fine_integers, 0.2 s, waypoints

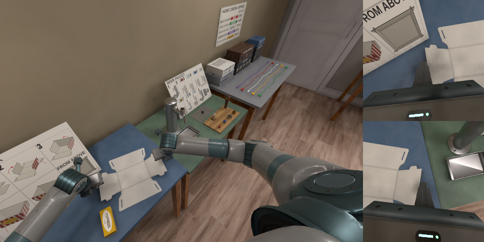R 611 -187 35, 39 -1 -92, -1 -100 0, 0. L 614 166 34, 39 -1 -92, -2 -100 0, 0. Base. Camera 129 -39 785, 64 -34 -69, -47 -88 0
61089,-18745,3509,30763,-224,6252,0,61418,16605,3378,30744,-232,6241,0,0,0,0

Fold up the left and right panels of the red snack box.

61086,-19035,2540,30756,-205,6232,0,61439,16975,2393,30745,-223,6256,47,-1,-1,4
